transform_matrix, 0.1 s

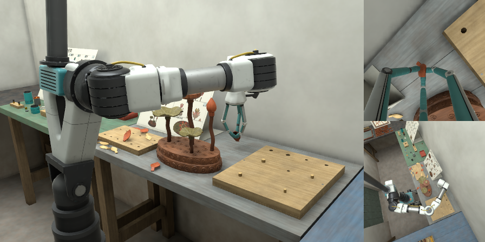R 676 -84 60, 7 5 -100, -92 -39 -9, 6, tips 0 -20 197, 3 -1 199, -4 -2 199. Base. Camera -327 -885 543, 63 71 -31, 74 -67 -4
matrix: 0.395 -0.916 0.071 0.676 -0.918 -0.392 0.054 -0.084 -0.022 -0.087 -0.996 0.060; gripper: 0.006; thumb: 0.000 -0.020 0.197; index: 0.003 -0.001 0.199; middle: -0.004 -0.002 0.199
base: 0.000 0.000 0.000

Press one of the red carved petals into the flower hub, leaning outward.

matrix: 0.087 -0.996 0.020 0.679 -0.989 -0.084 0.121 -0.079 -0.119 -0.030 -0.992 0.059; gripper: 0.018; thumb: 0.000 -0.012 0.195; index: -0.015 -0.009 0.191; middle: 0.014 -0.008 0.191
